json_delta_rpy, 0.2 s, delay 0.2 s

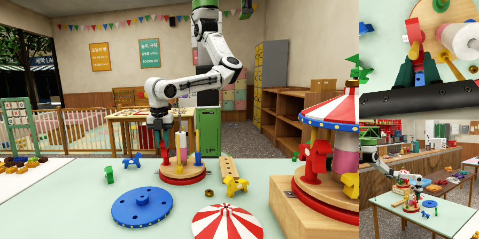R 764 -178 140, -12 0 -99, -1 100 0, 21. Base. Camera 1475 7 382, -97 -15 -20, -15 99 -5

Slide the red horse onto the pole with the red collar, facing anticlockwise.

{"arm": {"position": {"x": 0.1, "y": -0.1, "z": -1.3}, "grip": 0.34}}
